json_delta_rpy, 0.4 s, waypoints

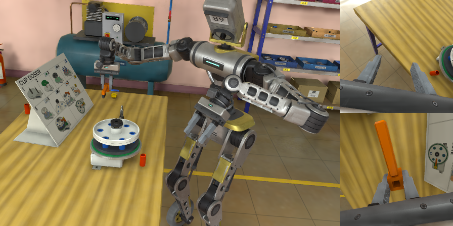R 410 -376 172, 0 -1 -100, 73 -68 0, 24. L 479 260 241, 67 -6 -74, -8 -100 0, 60. Base. Camera 1194 853 761, -63 -64 -44, -74 67 9

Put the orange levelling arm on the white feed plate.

{"right": {"position": {"x": 54.3, "y": 132.7, "z": 22.4}, "rotation": {"roll": 0.3, "pitch": -0.2, "yaw": 0.0}, "grip": 0.00}, "left": {"position": {"x": 0.1, "y": 0.1, "z": 0.4}, "rotation": {"roll": -0.1, "pitch": 0.0, "yaw": 0.0}}, "base": {"forward": -0.2, "left": 0.0, "turn_left": 0.0}}
